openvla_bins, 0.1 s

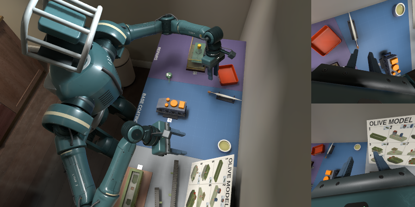R 98 147 806, 82 27 50, 0 87 -49, 60. L 277 -136 1055, 17 71 69, -73 56 -39, 30. Base. Camera 1849, -9 -49 -87

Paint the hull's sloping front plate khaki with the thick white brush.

128 128 128 128 128 128 140 131 134 135 135 117 123 70 128 128 128
